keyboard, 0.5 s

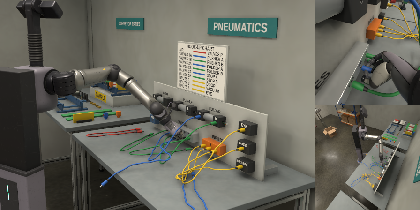R 133 584 1777, 48 75 46, 44 25 -86, 2, tips 11 29 91, 15 49 94, 6 38 53, -8 36 46. Base. Camera 1488, 0 23 97, 100 -1 0

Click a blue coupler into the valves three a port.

> d1 f1 j1 x2 thumb 3 15 -12 index 4 -12 -14
